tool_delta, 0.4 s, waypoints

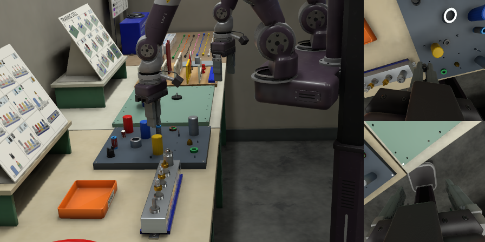R 127 493 1788, 0 100 0, 51 0 86, 94. L -114 525 1419, 0 100 1, 56 -1 83, 11. Base. Camera 648, -2 35 94, 100 6 0

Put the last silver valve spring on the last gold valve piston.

R500500500 L411412505501499488496 B500500500
